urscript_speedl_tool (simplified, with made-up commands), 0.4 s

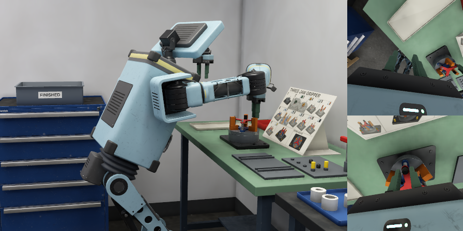R 409 347 2092, 0 100 1, 22 1 -97, 24. L 165 180 2410, 0 100 0, 77 0 -63, 38. Base. Camera 487, 0 17 99, 100 -1 0

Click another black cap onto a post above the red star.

right: speedl(in_tool([0.000, 0.000, -0.014, 0.00, 0.00, 0.00]), a=5)
right: rq_move(200)
left: speedl(in_tool([0.000, 0.000, 0.000, 0.00, 0.00, 0.00]), a=5)
left: rq_move(166)
set_base([0.000, 0.000, 0.000])
